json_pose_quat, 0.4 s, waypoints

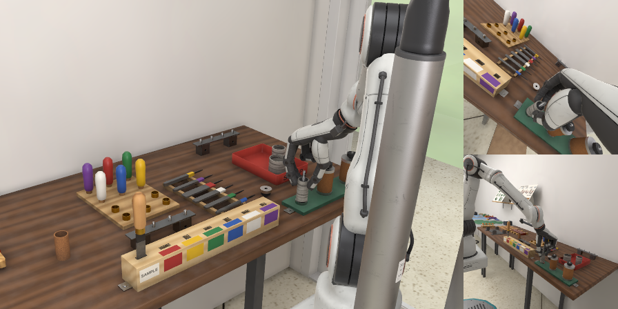R 465 -319 880, 2 1 -100, 99 15 3, 23, tips 22 45 176, 33 89 178, 9 89 177, -14 57 89, -30 57 80. Base. Camera -352 689 1512, 68 -62 -40, -66 -75 4
{"arm": {"position": [0.465, -0.319, 0.880], "rotation": [0.007, 0.654, 0.757, 0.011], "gripper": 0.023, "thumb": [0.022, 0.045, 0.176], "index": [0.033, 0.089, 0.178], "middle": [0.009, 0.089, 0.177], "ring": [-0.014, 0.057, 0.089], "little": [-0.030, 0.057, 0.080]}, "base": [0.000, 0.000, 0.000]}

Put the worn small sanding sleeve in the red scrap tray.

{"arm": {"position": [0.465, -0.319, 0.930], "gripper": 0.008, "thumb": [0.023, 0.053, 0.174], "index": [0.033, 0.083, 0.176], "middle": [0.009, 0.086, 0.176], "ring": [-0.014, 0.058, 0.082], "little": [-0.030, 0.058, 0.074]}}
